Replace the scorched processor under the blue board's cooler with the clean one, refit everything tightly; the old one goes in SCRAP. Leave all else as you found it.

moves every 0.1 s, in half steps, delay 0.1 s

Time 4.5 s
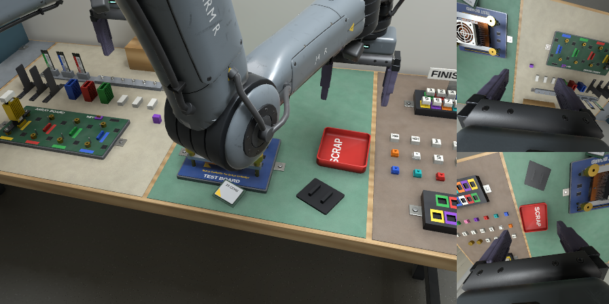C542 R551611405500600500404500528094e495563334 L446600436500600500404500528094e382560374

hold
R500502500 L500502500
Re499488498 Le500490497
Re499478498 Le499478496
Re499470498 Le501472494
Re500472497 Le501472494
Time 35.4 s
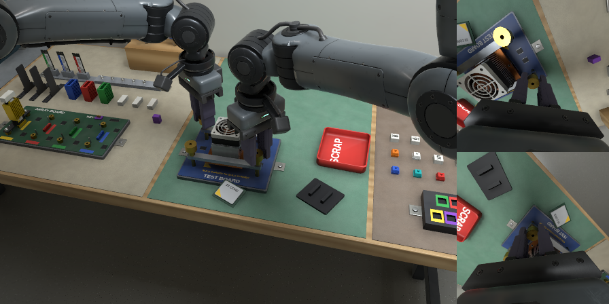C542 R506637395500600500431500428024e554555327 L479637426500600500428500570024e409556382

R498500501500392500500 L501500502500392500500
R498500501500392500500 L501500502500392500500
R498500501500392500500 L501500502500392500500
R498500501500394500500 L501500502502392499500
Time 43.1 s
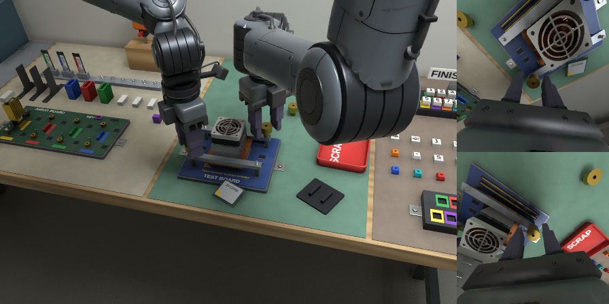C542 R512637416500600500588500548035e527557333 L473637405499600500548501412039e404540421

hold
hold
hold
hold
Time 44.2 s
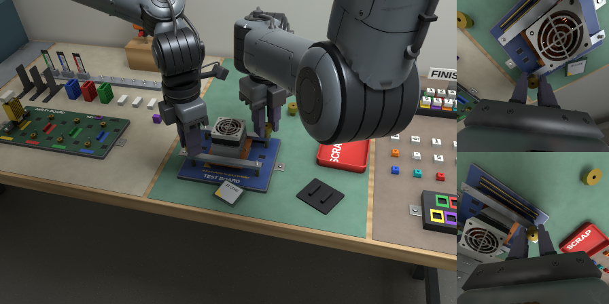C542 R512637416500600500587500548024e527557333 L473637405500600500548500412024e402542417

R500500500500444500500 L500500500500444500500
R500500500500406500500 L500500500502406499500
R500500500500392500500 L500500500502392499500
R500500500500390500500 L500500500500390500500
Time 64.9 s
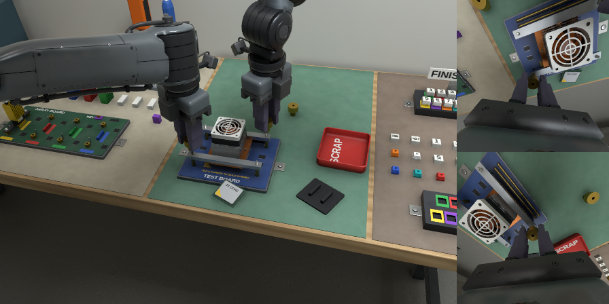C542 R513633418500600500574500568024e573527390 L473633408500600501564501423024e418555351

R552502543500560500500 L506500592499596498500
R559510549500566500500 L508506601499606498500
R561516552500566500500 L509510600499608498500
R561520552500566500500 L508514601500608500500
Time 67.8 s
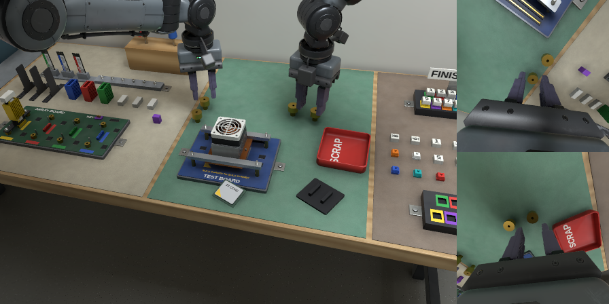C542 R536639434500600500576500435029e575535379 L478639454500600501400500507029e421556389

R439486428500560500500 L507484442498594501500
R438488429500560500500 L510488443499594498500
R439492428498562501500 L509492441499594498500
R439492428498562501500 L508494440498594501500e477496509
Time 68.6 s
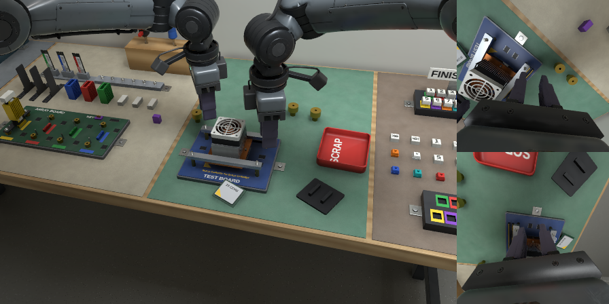C542 R509635403500600500494500400029e567549354 L481635429500600501495499600029e410554392

R471512464500534500500 L504514482499552498500
R486522485500518500500 L502522493499528498500
R496528495 L499526498
R500524500 L501522502
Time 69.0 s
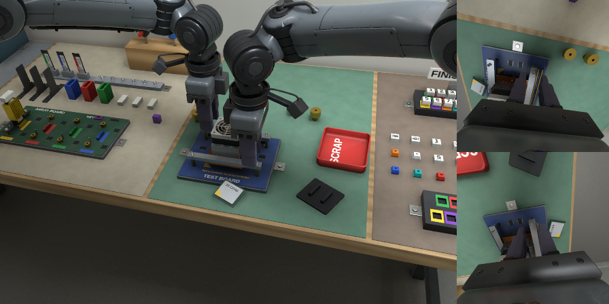C542 R503639396500600500472500404029e565551351 L482639425500600500528500596029e409553397

R500516500 L501516502
R498510501 L500510500
R500506500500500500472 L500506500500500500472
L500504500
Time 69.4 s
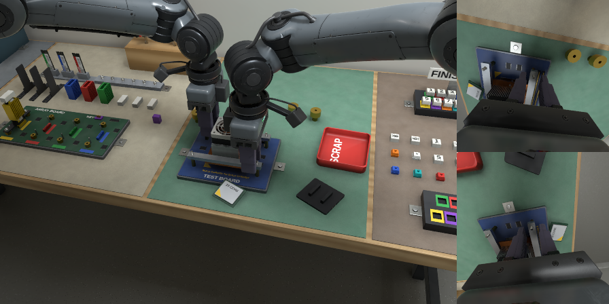C542 R503642396500600500472500404029e565551352 L482642425500600500528500596029e409553398

R500502500
hold
hold
hold
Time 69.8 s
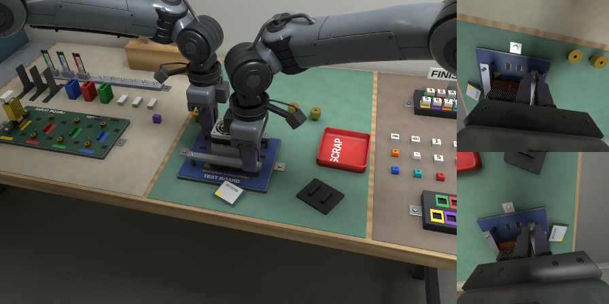C542 R503642396500600500472500404013e565551352 L482643425500600500528500596013e409553398

hold
hold
R500492500
R500486500
R500478500
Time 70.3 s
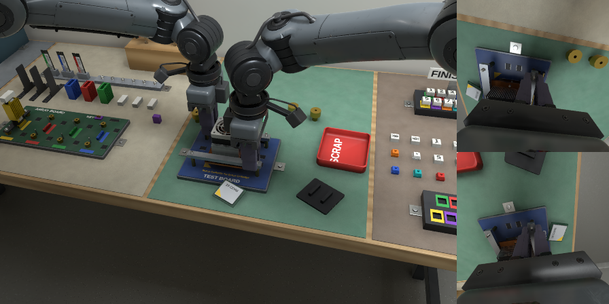C542 R503641396500600500472500404013e565551351 L482642425500600500528500596013e409553398

R500468500
R506448498
R512436496
R524446495
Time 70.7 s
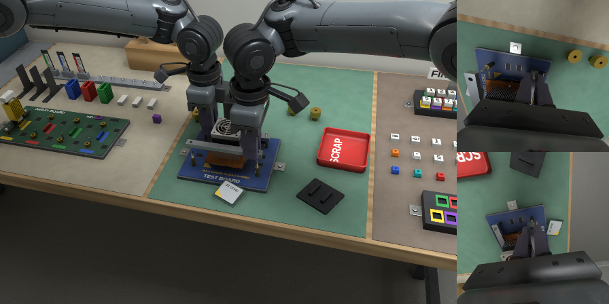C542 R504630396500600500472500404013e564552347 L482642425500600500528500596013e409553398

R531466495
R532474493e514496499
R528472497500498500500e551474545
R546478491e592446567
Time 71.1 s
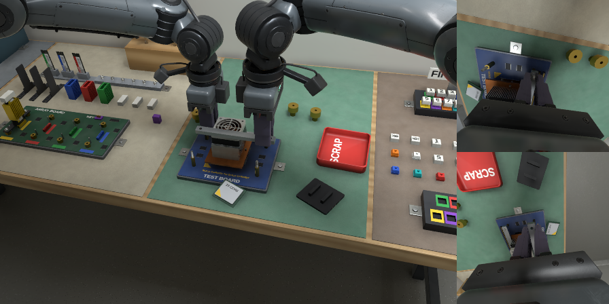C542 R510623394500600501473501404013e569550349 L482643425500600500528500596013e409553398

R580490480e612432537
R587504476497502500500e591444492 L502500499
R564518482e557464473
R534520492e529482476
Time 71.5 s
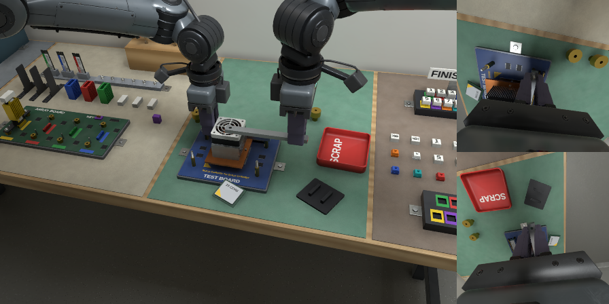C542 R526623391501600500472500404013e587538350 L482642425500600500528500596013e409553398

R515510496e513494488
hold
hold
R500500500
R500500510
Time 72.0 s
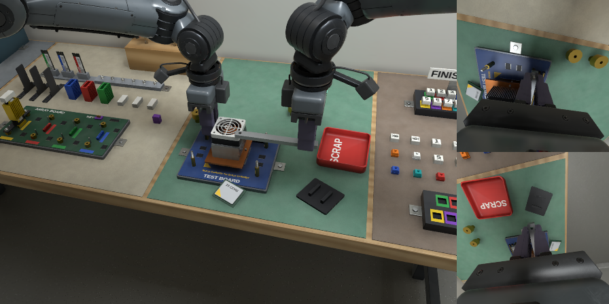C542 R528625390501600500472500404013e589538349 L482642425500600500528500596013e409553398

R500498530
R499498553
R498500571
R494504582 L500496500
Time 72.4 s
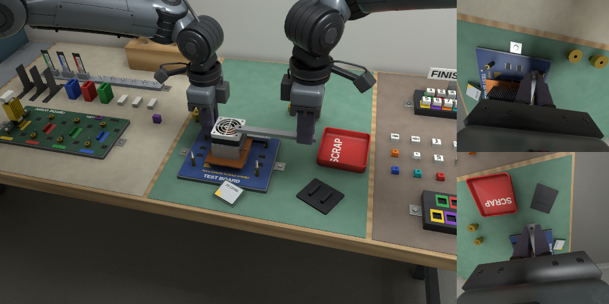C542 R528625398501600500472500404013e585539356 L482642425500600500528500596013e409553398

R492506586 L500490500
R488508584 L500482500
R484512582501500502500 L500474500
R480518580 L496474505
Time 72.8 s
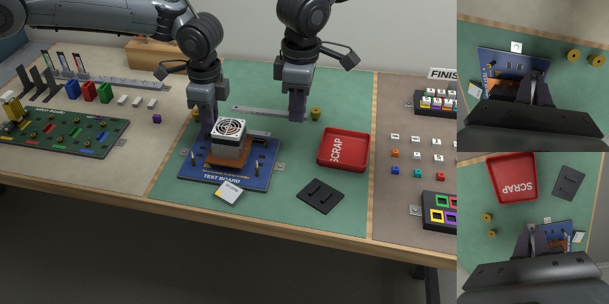C542 R526626417501600499472500404013e577540369 L482640425500600500528500596013e409553397

R478524578 L494480515
R476530575 L494494532
R475538571 L496510548
R476548562 L506526555
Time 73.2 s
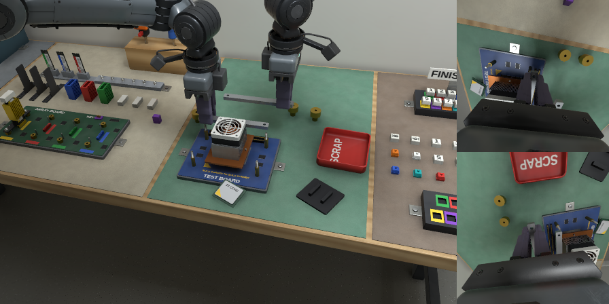C542 R521633434500600499472499404013e565539381 L481637430500600500528500596013e410552399

R478558551 L522540553
R488560534 L530544540
R496550518 L525540524
R498540504 L513532510
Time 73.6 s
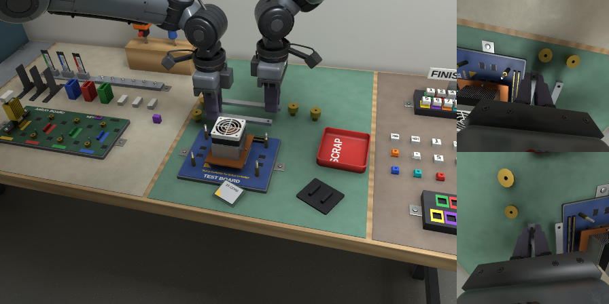C542 R517645444500600499472500404013e552538388 L485645440500600500528500596013e419549407

R497528500 L505524504
R499518498 L501518502
R502512499 L500512500
R500508500500500500515 L500506500500500500515
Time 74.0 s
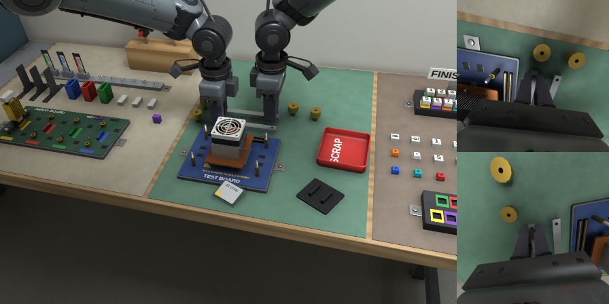C542 R517651444500600500472500404013e548538389 L486651441500600500528500596013e422549408

hold
L500500500
hold
hold
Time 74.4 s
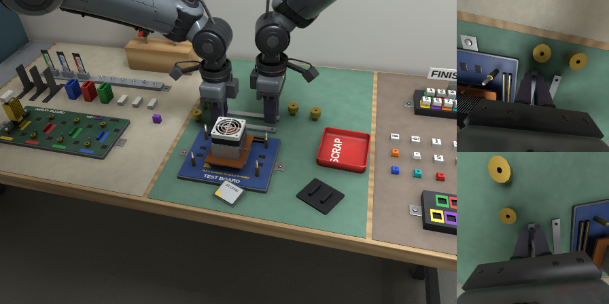C542 R517651444500600500472500404023e547538389 L486651441500600500528500596023e422549408

hold
hold
hold
R500494500 L500494500
R500486500 L500488500
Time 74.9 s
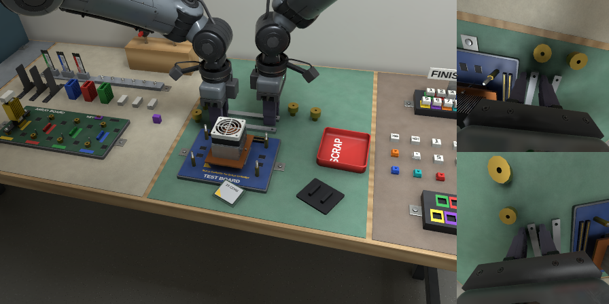C542 R517651444500600500472500404028e548538389 L486651441500600500528500596028e422549408

R500478500 L500478500
R500470497500500500539 L500468500500500500540
R508460487 L502452496500500500540
R515450469 L503434488500500500540
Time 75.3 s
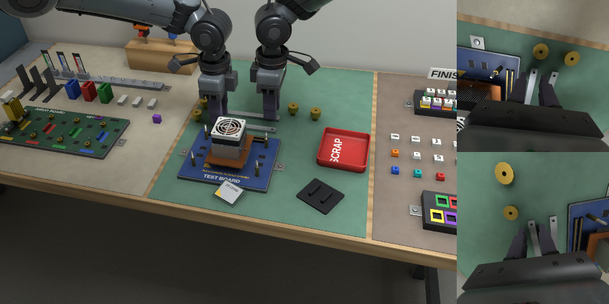C542 R517644443500600500472500404032e555539387 L486643441500600500528500596029e419550407

R526448448 L507420472498500501540
R533450431 L508418454498500501540
R540456420e577500443 L516428434500500500527e522528422
R540462416 L518444420e532530389
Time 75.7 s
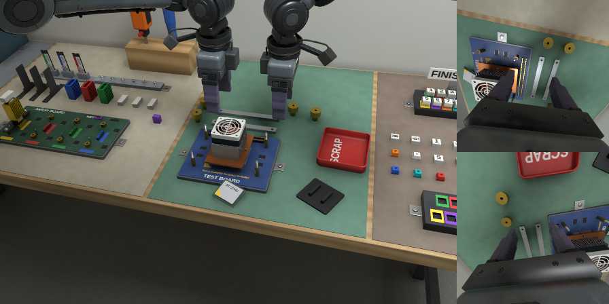C542 R524633429500600501472501404067e571540375 L488626431500600500528499596085e419554395

R540466416 L518470410e519522389
R538470420 L517494408e496512424
R530476436 L514518428
R523484453 L511536454
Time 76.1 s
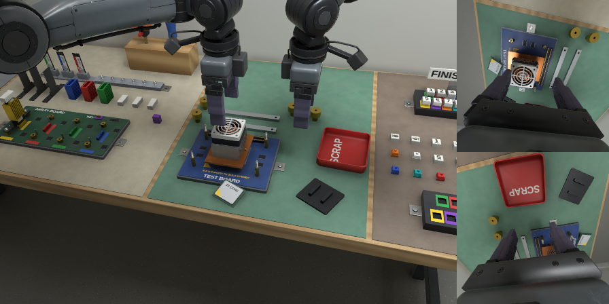C542 R532626412500600500472500404067e584538362 L492624413500600500528500596085e419557380

R511492477 L503546480
L499548496
L498536501
L500524500
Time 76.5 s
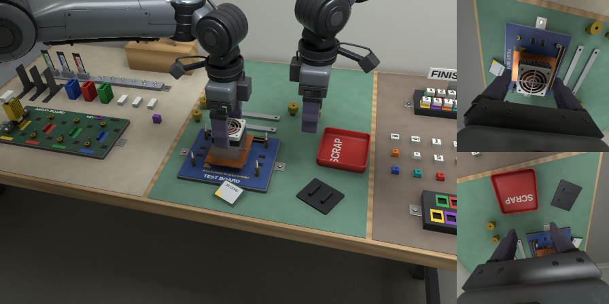C542 R534625409500600500472500404067e586537360 L492633411499600500528500596085e415556388

L499516498
R500500500 L500510500
hold
hold
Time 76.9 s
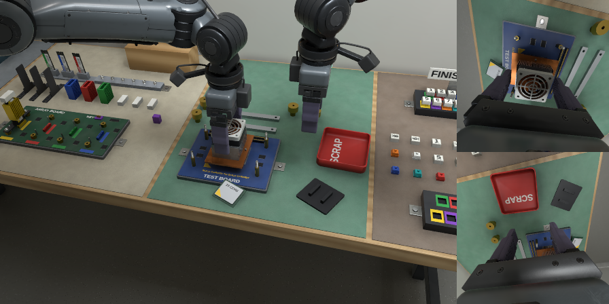C542 R534625409500600500472500404067e586537360 L493635411500600500528500596085e415555390

L500500500500500500492
hold
hold
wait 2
L500500500500500500492
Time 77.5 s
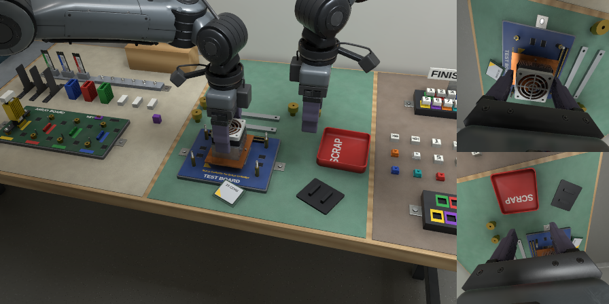C542 R534625409500600500472500404067e586537360 L492635411500600500528500596077e415555390

hold
L500500500500500500492
hold
L500500500500500500492
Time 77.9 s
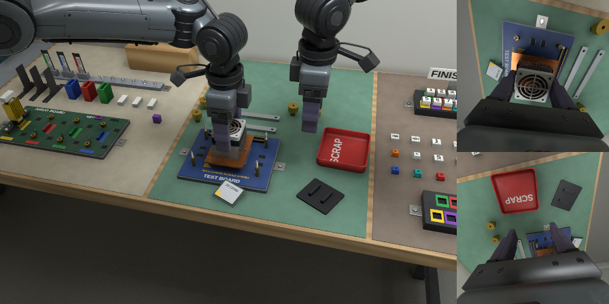C542 R534625409500600500472500404067e586537360 L492635411500600500528500596068e415555390

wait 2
L500492500
L500484500
L503468500
L498458501
L484462505
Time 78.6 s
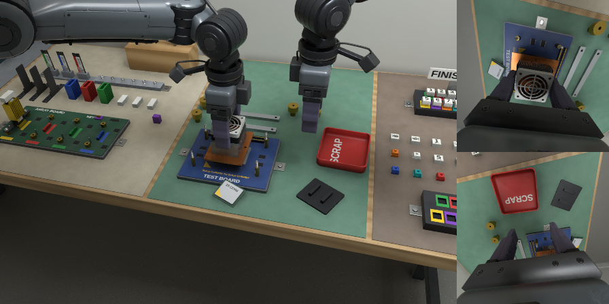C542 R534625409500600500472500404067e586537360 L493631411500600500528500596068e415556385

R496500501 L466472511
R476500501 L443482517
R454500502 L422486523
R428502504 L410490527e455498459
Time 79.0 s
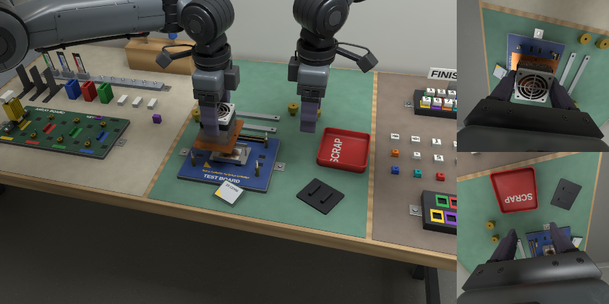C542 R530625409500600500472500404067e583539362 L483626413500600500528500596068e410557377

R414502502 L410494527e455496453
R407500502 L410496527e461496451
R408500503 L413498524e470496453
R409500505 L430498520e478496467
